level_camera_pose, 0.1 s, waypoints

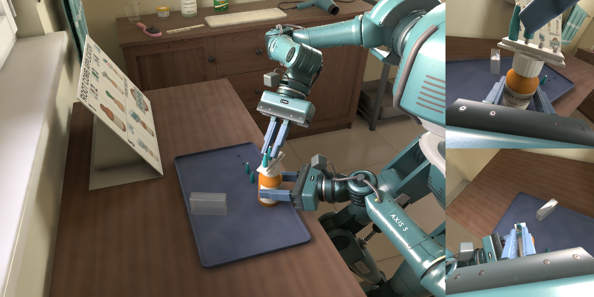R 83 482 635, -38 74 -56, -83 0 56, 11. L 82 586 642, -90 25 36, 37 0 93, 52. Base. Camera 637, -3 59 80, 100 4 0
R521620409462574444417500556011 L521647410410525536537500593052 B500500500

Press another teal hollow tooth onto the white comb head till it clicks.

R520623409462574444417500556000 L521648410410526536537500593047
